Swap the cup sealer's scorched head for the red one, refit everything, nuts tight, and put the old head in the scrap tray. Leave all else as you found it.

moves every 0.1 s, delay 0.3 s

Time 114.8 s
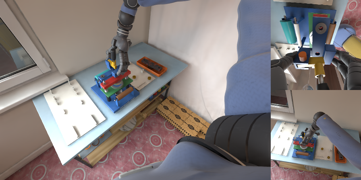C549 R469611393469590471569500427102t500437677i515561678m485561678e599508384

R500502499
R500502499
R500502498
R500502498
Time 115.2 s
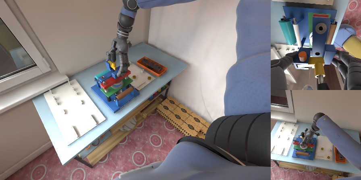C549 R469613393469590471569500427102t500437677i515561678m485561678e599509384

R500502499
R500502499e497501501
R500502499e497501501
R499501499e499502501
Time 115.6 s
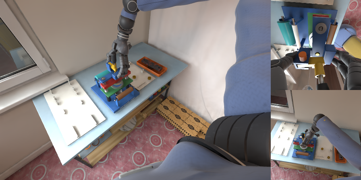C549 R469616393469590471569500427102t500437677i515561678m485561678e599511385

R500502499e500504501
R500502499e500504501
R500502499e499504501
R500502499e499503501
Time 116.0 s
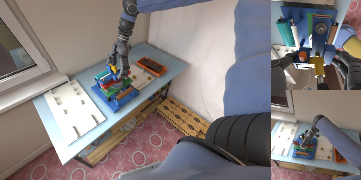C549 R469618393469591471569500428102t500437677i515561678m485561678e598511385

R500502498
R500497499
hold
hold
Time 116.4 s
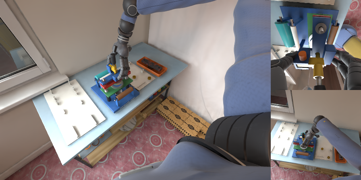C549 R469620393469590471569500428102t500437677i515561678m485561678e598512386

R500497498
hold
hold
R499499498t500520500i500484500m500484500
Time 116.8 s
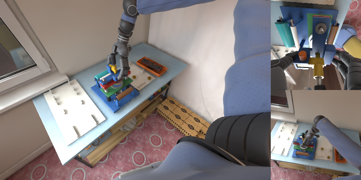C549 R469619393469590470569500427102t500437677i515561678m485561678e598512386

Rt500505500i500496500m500496500
Rt500499500i500501500m500501500
Rt500498500i500502500m500502500
Rt500497500i500503500m500503500
Rt500495500i500505500m500505500
Rt500487500i500513500m500513500
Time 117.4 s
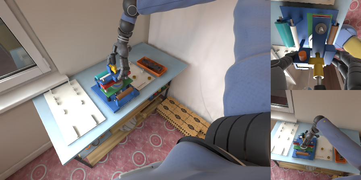C549 R469620393469590470569500428105t500435677i515563678m485563678e598512386

Rt500483500i500518500m500518500
hold
hold
hold
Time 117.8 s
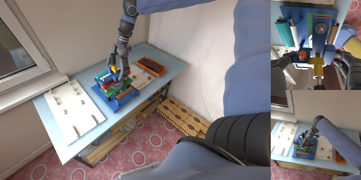C549 R469620393469590471569500427118t500428677i515569678m485569679e598512386

hold
hold
hold
hold
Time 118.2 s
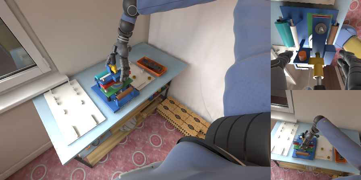C549 R469620393469590471569500427145t500415677i515583678m485583678e598512386

hold
R502493500t500507500i500494500m500495500
R504486503t500513500i500488500m500489500
R507477505i500488500m500489500
R508472507t500507500i500489500m500489500
R510470508501499499500t500504500i500488500m500489500
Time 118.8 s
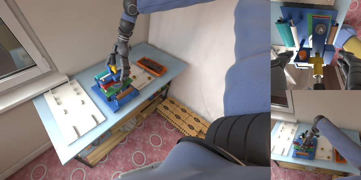C549 R470618393469590471569500427137t500419677i515579678m485580678e598511385

R512472508502498499500t500504500i500488500m500489500
R521481510503497498500t500506500i500488500m500489500e508485491
R531492513505495496500t500508500i500488500m500489500
R536505517507494494500t500509500i500488500m500489500
